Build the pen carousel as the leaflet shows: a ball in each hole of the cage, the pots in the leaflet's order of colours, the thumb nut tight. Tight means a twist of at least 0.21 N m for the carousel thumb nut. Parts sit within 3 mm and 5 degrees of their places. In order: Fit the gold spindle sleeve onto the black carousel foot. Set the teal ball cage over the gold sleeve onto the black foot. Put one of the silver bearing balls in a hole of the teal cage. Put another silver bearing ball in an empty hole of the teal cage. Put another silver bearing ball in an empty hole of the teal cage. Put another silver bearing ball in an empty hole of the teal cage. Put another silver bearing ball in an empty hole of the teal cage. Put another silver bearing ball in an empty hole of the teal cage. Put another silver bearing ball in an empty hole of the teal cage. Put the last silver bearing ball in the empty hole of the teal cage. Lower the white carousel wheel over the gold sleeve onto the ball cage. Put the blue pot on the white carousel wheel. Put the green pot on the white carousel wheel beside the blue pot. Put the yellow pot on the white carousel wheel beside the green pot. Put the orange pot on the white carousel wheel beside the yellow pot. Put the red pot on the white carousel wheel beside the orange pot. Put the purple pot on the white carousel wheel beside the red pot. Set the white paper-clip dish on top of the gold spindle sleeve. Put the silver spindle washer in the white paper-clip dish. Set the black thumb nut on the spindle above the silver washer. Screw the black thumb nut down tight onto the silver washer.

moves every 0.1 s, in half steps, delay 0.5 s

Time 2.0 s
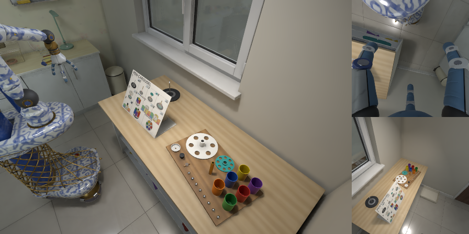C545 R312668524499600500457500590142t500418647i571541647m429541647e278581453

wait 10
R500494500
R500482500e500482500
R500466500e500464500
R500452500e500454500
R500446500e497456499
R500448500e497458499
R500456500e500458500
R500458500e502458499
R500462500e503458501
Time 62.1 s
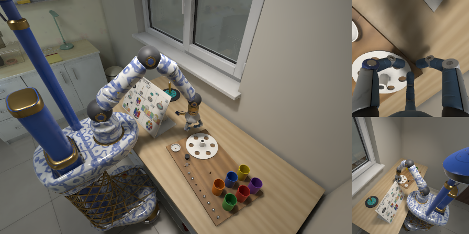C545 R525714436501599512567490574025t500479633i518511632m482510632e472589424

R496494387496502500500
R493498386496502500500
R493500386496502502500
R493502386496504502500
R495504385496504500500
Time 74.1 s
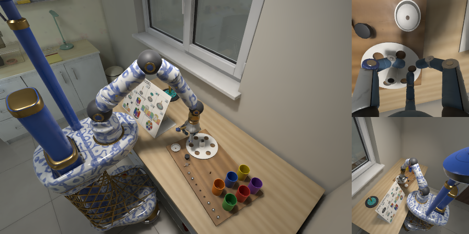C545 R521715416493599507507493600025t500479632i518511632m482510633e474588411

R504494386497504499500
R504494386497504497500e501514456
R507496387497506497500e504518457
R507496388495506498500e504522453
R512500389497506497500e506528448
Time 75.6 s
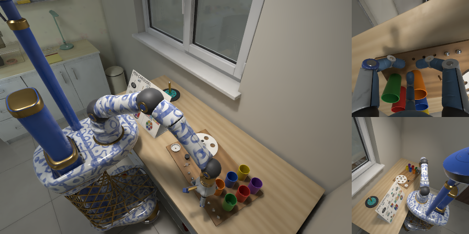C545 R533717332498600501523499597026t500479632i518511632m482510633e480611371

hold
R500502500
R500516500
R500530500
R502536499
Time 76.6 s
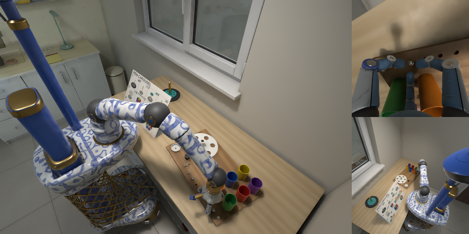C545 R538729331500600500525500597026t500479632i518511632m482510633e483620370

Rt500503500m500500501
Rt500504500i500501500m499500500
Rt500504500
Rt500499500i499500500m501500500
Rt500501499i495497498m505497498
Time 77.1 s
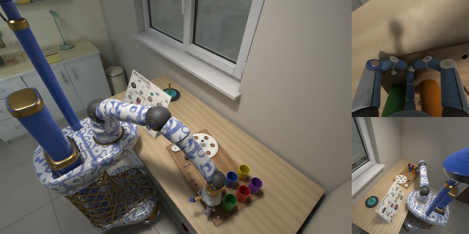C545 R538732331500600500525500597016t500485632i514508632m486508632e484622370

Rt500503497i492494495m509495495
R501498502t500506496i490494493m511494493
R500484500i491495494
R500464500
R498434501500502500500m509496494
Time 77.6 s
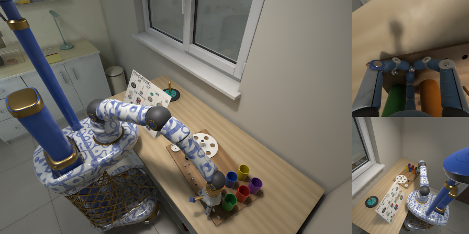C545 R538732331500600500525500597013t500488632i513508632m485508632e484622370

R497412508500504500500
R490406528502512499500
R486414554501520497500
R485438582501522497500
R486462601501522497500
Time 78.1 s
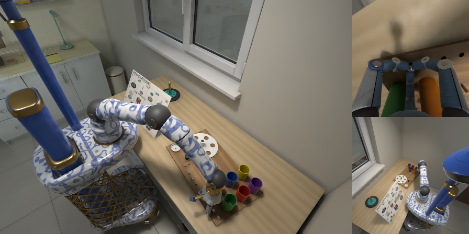C545 R538727331500600500525500597010t500488632i512506631m487507632e482616371

R493482612501522497500
R496492614502520499500e493464572
R498500614504516498500e496474569
R498504614502516499500
R496506614502516499500
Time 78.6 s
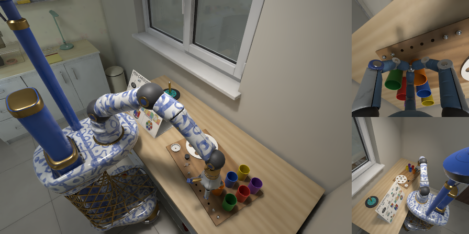C545 R535707344503600499539499592010t500488631i512506631m487507632e476596383

R496508614502514499500
R496508614501512497500
R495510613501512497500
R493510612504514498500
R489510613504514498500
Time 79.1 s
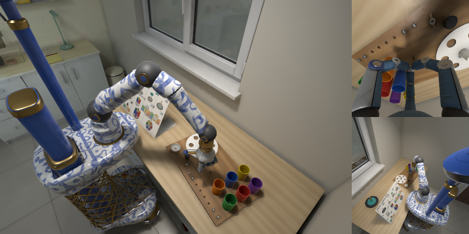C545 R534706374506600499554498584010t500488631i512506631m487507632e474589401

R487508614502512499500
R485508613502512499500
R482508612501512497500
R479508611501512497500
R476508612502514499500i491497494
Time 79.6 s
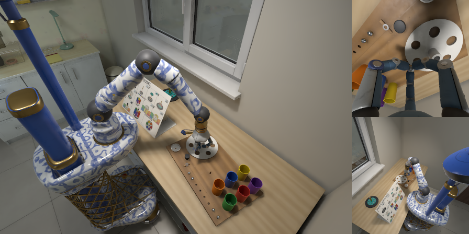C545 R533708404508600500564495577010t500488631i512506631m487507632e472587417

R474508609504514498500e473508570
R470508608503512497500e467510570
R466508610501512497500e465512567
R464508606502512499500
R460508606504512498500
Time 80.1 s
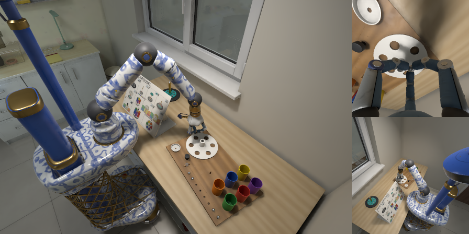C545 R528711433510600499572493569010t500488631i512506631m487507632e467588435

R457508603503514497500
R451508601501514497500
R446508599501512497500
R441508597502512499500
R437508594504514498500
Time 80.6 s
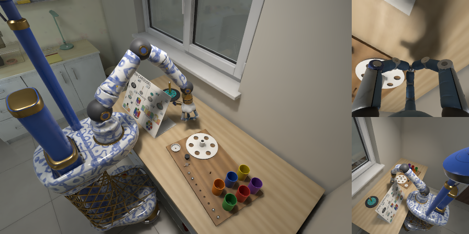C545 R520713462512599500580491560010t500489631i512506631m487507632e457591452

R435510593503514497500
R431510590501514497500e434524549
R428508587502512499500e432526546
R428508587504514498500e435528541
R430510586503514497500e439530536
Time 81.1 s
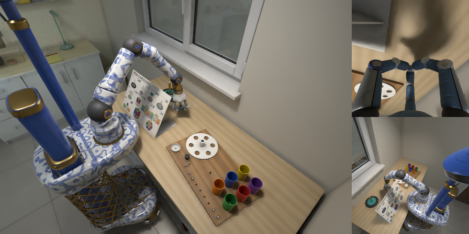C545 R507715488514599500586488549010t500489631i512506631m487507632e444595466

R431510590503514497500
R435510593503516497500
R448510598503518497500
R468508600505520496500
R494510598506520498500
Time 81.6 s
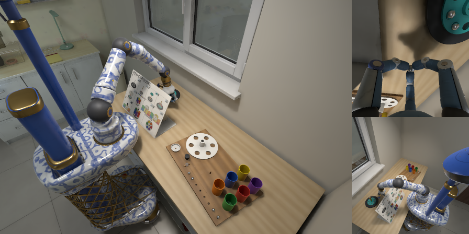C545 R489718512516599500592485537010t500489631i512506631m487507632e427602478

R515512591506520498500
R523518564506514498500
R521522535
R513514514504502498500
hold
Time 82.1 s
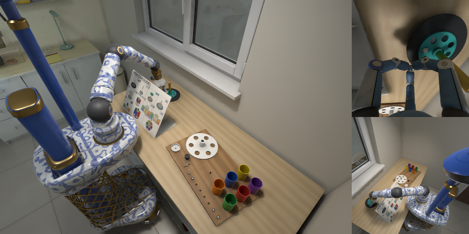C545 R476720538519598499596481521010t500489631i512506631m487507632e419618486

hold
hold
R502510499
R504520500
R504524500
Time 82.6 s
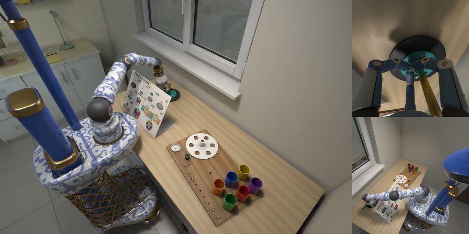C545 R479725550521598499597479512010t500489631i512506631m487507632e424630489

R503520501t500504497i493498496m507496495
Rt500501499i498499499m503499499
Rt500499500i501500500m499500500
Rt500499500i501500500m499501500
Rt500498500i501501500m499501500
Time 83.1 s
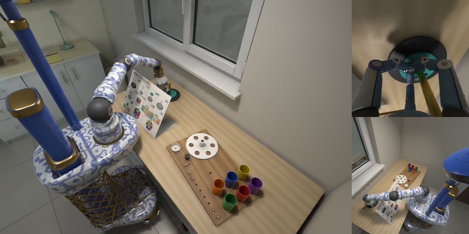C545 R480727550521598500597479512010t500489631i512506631m487507632e425632489

Rt500498500i502501500m498501500
Rt500497499i503502499m498502499
Rt500496500i502502500m498501500
Rm500501500
R502496499t500497501i501501501
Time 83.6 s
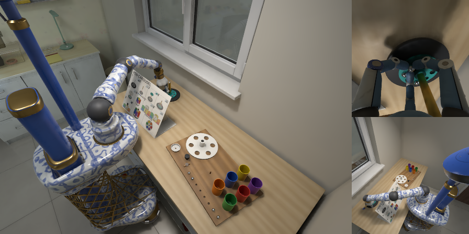C545 R480729550521598500597479512014t500487632i513507632m485508632e425633489

R500484500
R498470496
R486466478498498501500
R475472456497494503500t500498500i502501500m498501500
R472480427497490503500e461422484
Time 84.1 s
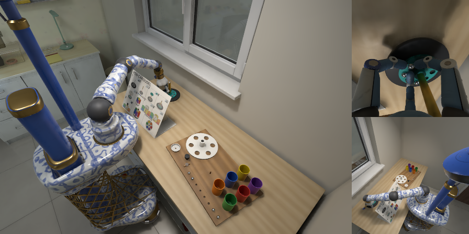C545 R480729550521598500597479512020t500482632i516509632m484509632e425633489

R481486404497490503500e468416476
R507488393498490505500e497422471
R537488398496490506500e528438469
R562488405495490504500
R571486411497492503500
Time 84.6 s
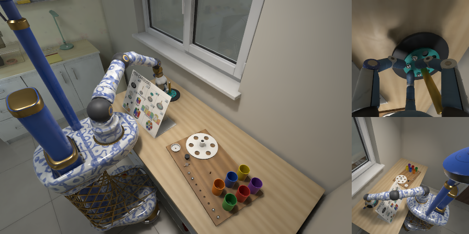C545 R477722544520598500597481515023t500480632i517510632m483510632e419620487

R576486414497492503500
R579486415497492503500
R576486414499492503500
R571486411499494503500
R569486406499494503500
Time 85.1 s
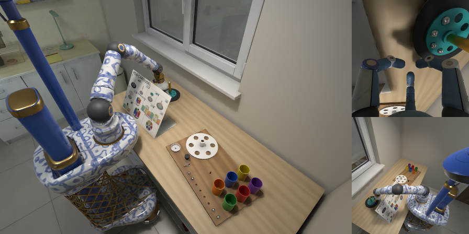C545 R484719518516599500596484525025t500479632i518510632m482511632e426603478

R565486403499494503500
R558486400498492501500
R552486396498494501500
R545486394499494503500e540482451
R539488392499494503500
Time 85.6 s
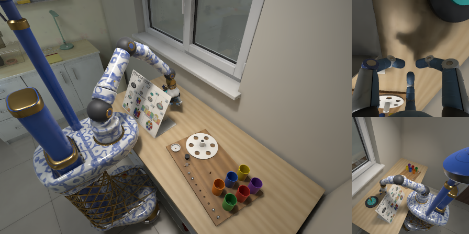C545 R503716495514599500594487531025t500479632i518510632m482511632e443596468

R535488392499494503500
R531488389499494503500
R526490387499494503500
R524490386498494501500
R520490387498494501500
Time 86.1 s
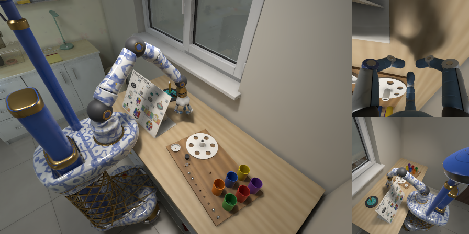C545 R517712467511599500592489537025t500479632i518510632m482511632e455590454

R518490388499494503500
R515490385499494503500
R513490386499496503500
R510492385499496503500
R509494383498494501500
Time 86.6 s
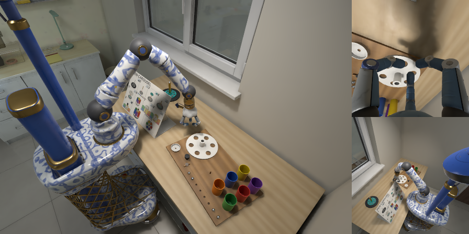C545 R524709438510600500590491543025t500479632i518510632m482511632e464586437

R508494384498494501500
R506494385499494503500
R505496383499494503500
R503496384498494501500e516514445
R503498384498494501500
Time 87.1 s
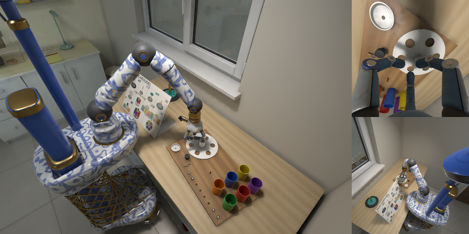C545 R527707408507600500588493547025t500479632i518510632m482511632e469585419

R505500387499494503500
R506504385499494503500
R506506385499494503500
R512512384498494501500
R518518388498494501500
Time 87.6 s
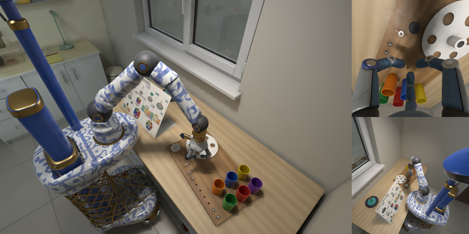C545 R528706377505600500585495552025t500479632i518510632m482511632e473588403

R527528393498492501500
R535538403499492503500
R543550417499492503500
R546558433498492501500
R535554459
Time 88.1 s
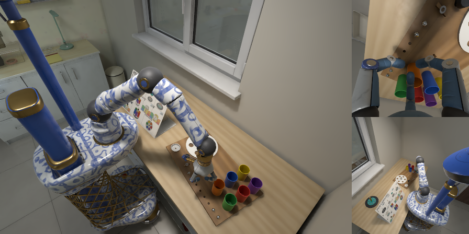C545 R531708346503600500582498557025t500479632i518510632m482511632e478598385

R523542482
R511524495
hold
hold
hold
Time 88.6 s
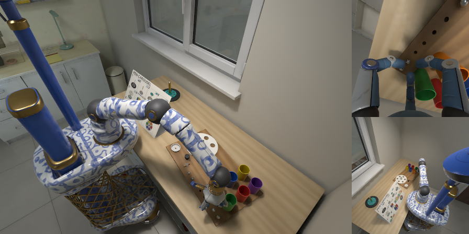C545 R540720324499600501577500563025t500479632i518510632m482511632e485623370

hold
R501516502500502500500
R501530502500506500500
R503536501500506500500
R500532500500506500500t500503500i498499500m502499500
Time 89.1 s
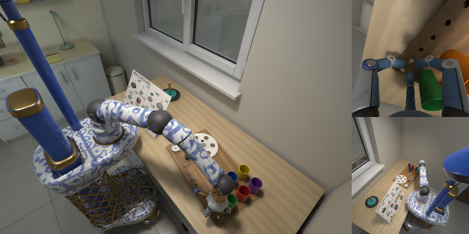C545 R542725323500600500577500563025t500479632i518510632m482511632e485626370

R500522500t500505500i496498500m504498500
R500510500t500505500
Rt500504500i496498500m504497500
Rt500503500i496498500m504497500
Rt500503500i496498500
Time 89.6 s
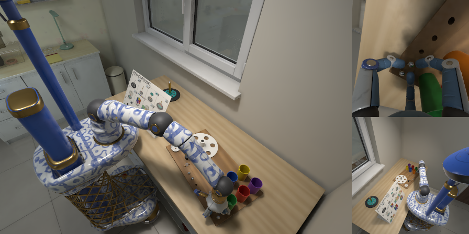C545 R542731323500600500579500561025t500479632i518510632m482511632e486631369

Rt500503500i501500500m499500500
Rt500499500i499500500m501500500
Rt500501498i496498497m505498497
Rt500504497i492495495m509495495
Rt500507496i490494493m510494493
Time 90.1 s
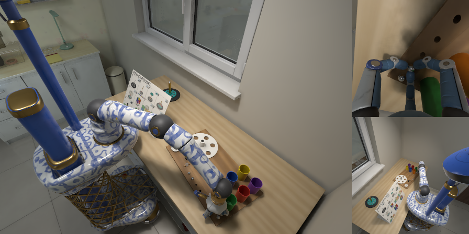C545 R542732323500600500580500560014t500486632i513508632m487507632e486632369

R500498500t500506497
R500482500
R498462501
R495438504
R491420510500496500500
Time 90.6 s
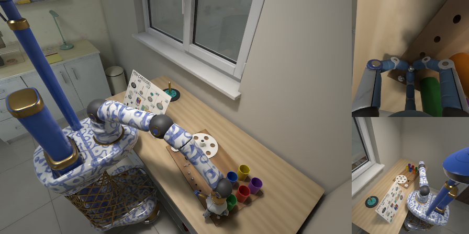C545 R542733323500600500580500560011t500487631i513507632m488507632e486632369

R477416533501484502500
R461426562503472503500e482400545
R455442584506466504500e477404553
R455460595506466504500
R463474602505468502500
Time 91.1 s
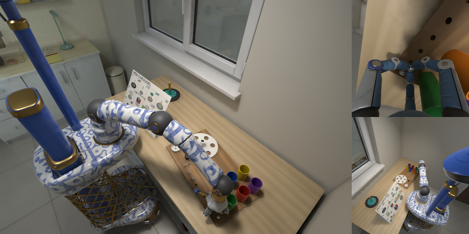C545 R542723324500600500580500560010t500488631i512506632m488506632e484622371

R469482611505470502500
R476490612504472505500
R481496614506470504500
R485500613505472502500
R486502612505474502500
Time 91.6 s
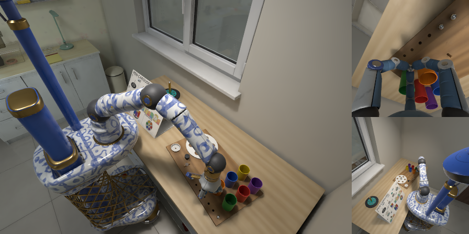C545 R532708343499600503562498578010t500488631i512506632m488506632e478598384

R487504614505474502500
R488506616504474500500
R489506613504474500500
R489508613504474500500
R489508613506476500500e498496546
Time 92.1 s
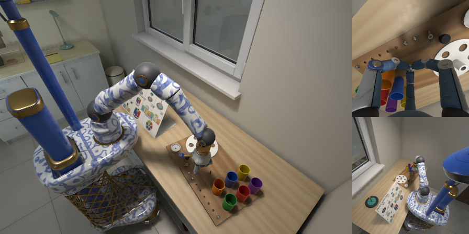C545 R526706372497600506540496591010t500488631i512506632m488506632e473588396

R486508612506476500500e497498545
R487508614506476500500i490496494m509496494
R486508612504476500500
R486510612504476500500
R486510612506476500500
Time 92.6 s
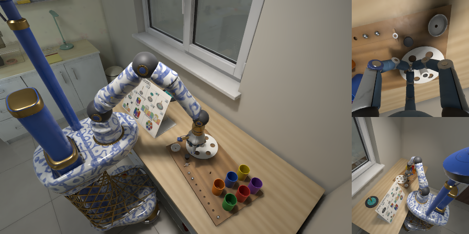C545 R523708402495600508518493598010t500488631i512506632m488506632e471585408

R485508613506476500500
R484508611506476498500
R484510611506478498500
R484510611506478498500
R482508612506478498500
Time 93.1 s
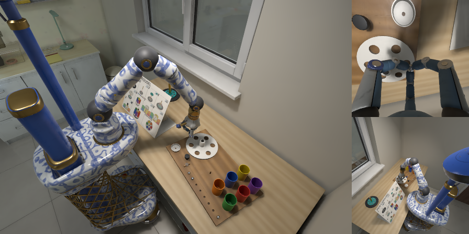C545 R520710432493599511496489599010t500488631i512507632m488506632e471586419

R482508612507476497500
R481508610507476497500
R480508608506478498500e497528554
R477510611506476498500e495532556
R477510611507476497500e496534552
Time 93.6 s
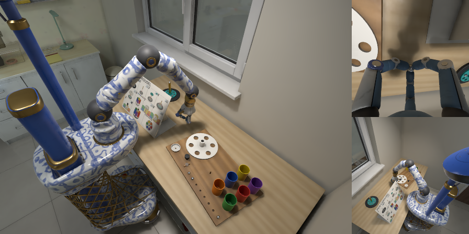C545 R516713462492599514474485595010t500488631i512507632m488506632e471591431

R479508611507476497500e495536550
R479506609507478497500e493538551
R477508610507478497500
R475508610507476497500
R477508610507476497500
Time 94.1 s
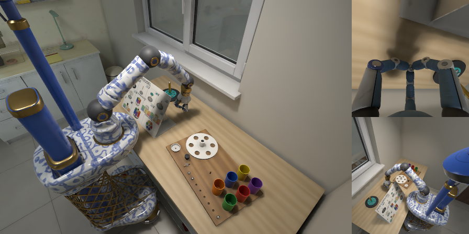C545 R510715492490598516454481586010t500488631i512507632m488506632e470599445

R477508610508476494500
R477510605508474494500
R479514594508476494500
R485520567507484497500
R493522540504492498500
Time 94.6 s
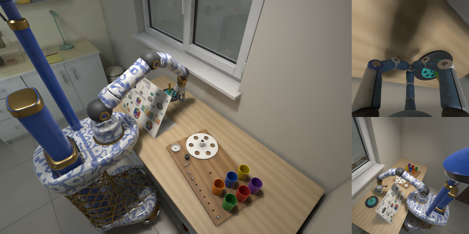C545 R504718521488597519436478573010t500488631i512507632m488506632e468612459

R498514516
R500504504
hold
hold
R500514500
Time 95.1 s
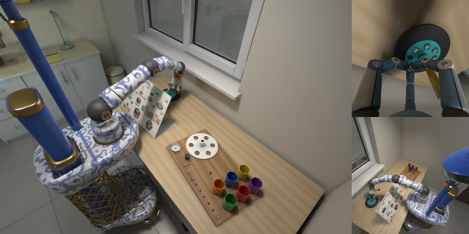C545 R499722545487597522422476558010t500488631i512507632m488506632e465629470

R499526498
R499532498
R499528498t500504497i493497496m508497496
Rt500501499i497499499m503499499
Rt500499500i501500500m499500500
